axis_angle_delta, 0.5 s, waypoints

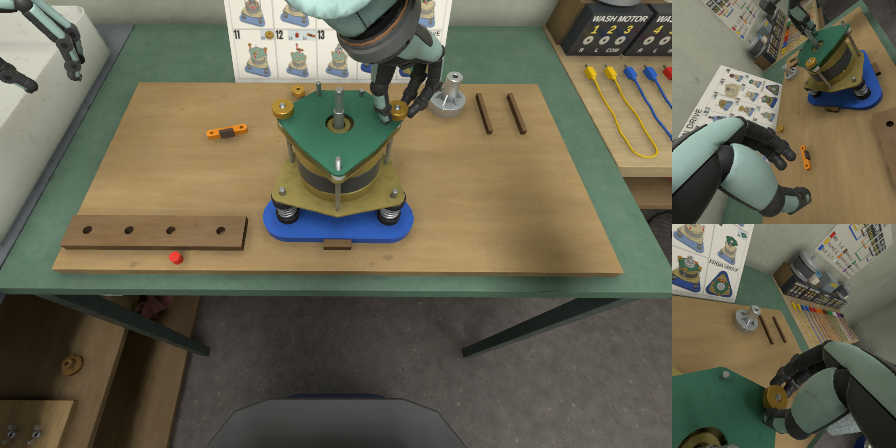R 497 -70 984, 0 1 -100, 49 -87 -1, 18, tips 10 23 104, 20 54 105, 5 53 105. L 501 300 1025, 1 0 -100, -56 83 0, 29, tips 13 -18 104, 20 -59 105, 5 -60 105. Base. Head 0 46. Camera 201 2 1239, 49 0 -87, 0 -100 0

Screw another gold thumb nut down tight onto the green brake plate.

right position: 0.1 0.0 0.0; rotation: -0.03 0.01 -1.00 12.8; gripper: 2.5; thumb: 0.0 -0.4 0.0; index: 0.0 0.3 0.0; middle: 0.1 0.3 0.0
left position: 0.1 0.0 0.0; rotation: 0.58 0.42 0.70 0.7; gripper: 2.8; thumb: 0.0 0.0 0.0; index: 0.0 0.0 0.0; middle: 0.0 0.1 0.0
base: 0.0 0.0 0.0
